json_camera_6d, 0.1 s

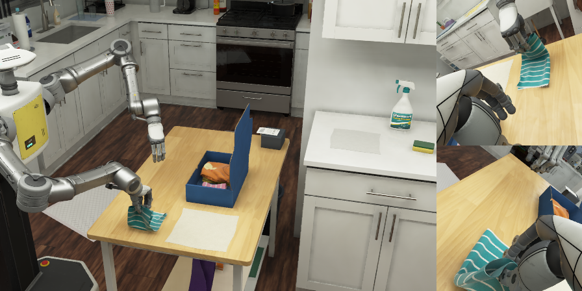R -316 261 2045, 0 89 46, 31 -44 84, 0, tips 18 46 133, 25 61 135, 6 62 134, -11 58 131. L -286 49 2286, 0 89 45, -31 -43 85, 44, tips 14 -21 134, 25 -81 135, 7 -81 135, -11 -81 131. Base. Camera 1245, 0 -89 -45
{"right": {"position": [-0.316, 0.261, 2.045], "rotation": [-0.951, -0.145, 0.274, 0.310, -0.437, 0.844], "gripper": 0.000, "thumb": [0.018, 0.046, 0.133], "index": [0.025, 0.061, 0.135], "middle": [0.006, 0.062, 0.134], "ring": [-0.011, 0.058, 0.131]}, "left": {"position": [-0.286, 0.049, 2.286], "rotation": [-0.951, 0.138, -0.275, -0.308, -0.426, 0.851], "gripper": 0.044, "thumb": [0.014, -0.021, 0.134], "index": [0.025, -0.081, 0.135], "middle": [0.007, -0.081, 0.135], "ring": [-0.011, -0.081, 0.131]}, "base": [0.000, 0.000, 0.000]}

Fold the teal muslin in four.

{"right": {"position": [-0.308, 0.254, 2.066], "rotation": [-0.951, -0.139, 0.277, 0.309, -0.351, 0.884], "gripper": 0.000, "thumb": [0.018, 0.051, 0.131], "index": [0.024, 0.056, 0.133], "middle": [0.006, 0.062, 0.134], "ring": [-0.011, 0.059, 0.131]}, "left": {"position": [-0.286, 0.049, 2.286], "rotation": [-0.951, 0.138, -0.275, -0.308, -0.425, 0.851], "gripper": 0.044, "thumb": [0.014, -0.021, 0.134], "index": [0.025, -0.081, 0.135], "middle": [0.007, -0.081, 0.135], "ring": [-0.011, -0.082, 0.131]}, "base": [0.000, 0.000, 0.000]}
